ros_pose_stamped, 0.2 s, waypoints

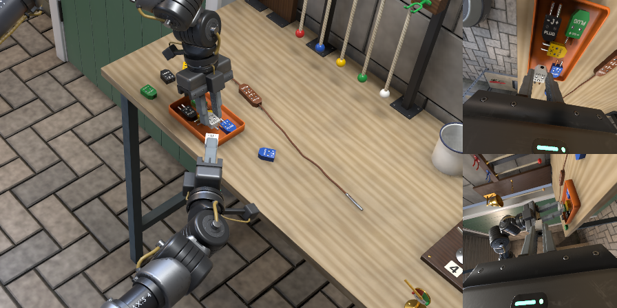R 570 361 119, 1 100 0, 0 0 -100, 12. L 562 505 61, 19 -20 -96, 72 69 0, 24. Camera 580 -579 1163, 2 66 -75, 100 5 7
right_pose: {position: {x: 0.5696, y: 0.3611, z: 0.1186}, orientation: {x: -0.707, y: 0.003, z: -0.001, w: 0.707}}
right_gripper: {position: 0.0118}
left_pose: {position: {x: 0.5616, y: 0.5049, z: 0.0609}, orientation: {x: 0.388, y: 0.911, z: -0.056, w: 0.127}}
left_gripper: {position: 0.0238}

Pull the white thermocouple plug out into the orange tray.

right_pose: {position: {x: 0.5696, y: 0.3614, z: 0.1179}, orientation: {x: -0.707, y: 0.004, z: -0.001, w: 0.708}}
right_gripper: {position: 0.0000}
left_pose: {position: {x: 0.5615, y: 0.5061, z: 0.0325}, orientation: {x: 0.379, y: 0.914, z: -0.052, w: 0.132}}
left_gripper: {position: 0.0000}
